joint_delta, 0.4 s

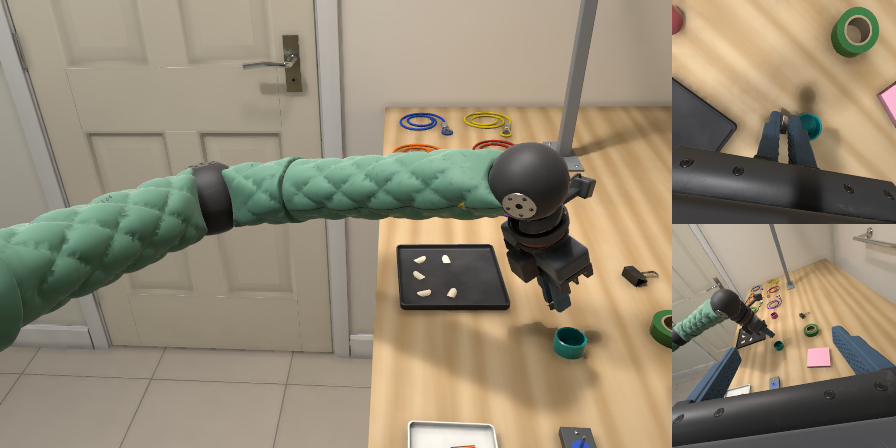R joints 49 58 -25 123 -92 52 5, 731 -230 288, 57 77 -29, 78 -62 -11, 110. L joints 73 35 -66 104 -118 94 53, 840 93 60, 36 -5 -93, -15 -99 0, 11. Torso joints 582. Camera 264 -307 584, 43 73 -53, 85 -53 -4

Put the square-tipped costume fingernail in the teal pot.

R500500500500499500501500 L491478490497495484480498
